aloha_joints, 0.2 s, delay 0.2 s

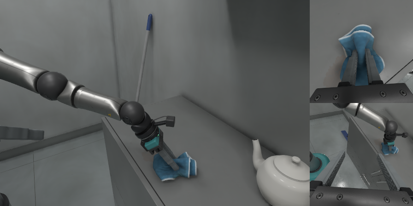R joints 67 41 -37 93 -72 90 -52, 434 -68 1152, 0 77 -64, 98 14 17, 80. L joints 67 6 -37 22 -156 52 24, 690 194 891, 56 10 -82, 19 -98 1, 17. Torso joints 275. Camera 739 -264 1364, -22 85 -48, 97 25 0
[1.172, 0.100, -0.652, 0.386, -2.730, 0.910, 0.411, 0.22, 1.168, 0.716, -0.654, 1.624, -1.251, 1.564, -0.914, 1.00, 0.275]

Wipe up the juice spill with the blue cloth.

[1.106, 0.161, -0.654, 0.536, -2.732, 0.987, 0.442, 0.12, 1.170, 0.714, -0.655, 1.623, -1.252, 1.564, -0.912, 1.00, 0.275]
